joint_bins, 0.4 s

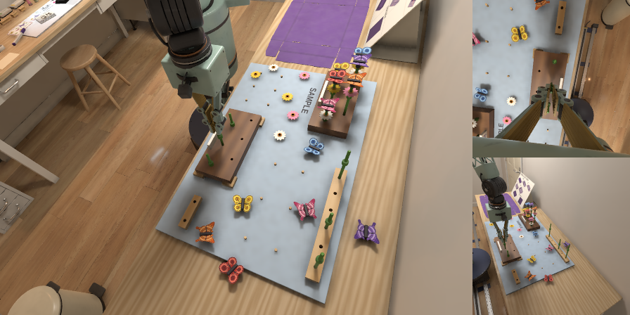R joints -16 32 124 0 24 35, 622 168 962, 0 0 -100, -33 -94 0, 6. Torso joints 158. Base. Camera 1092 349 1531, -53 -17 -83, -7 99 -15

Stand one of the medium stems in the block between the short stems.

128 128 128 128 128 128 32 128 128 128 128
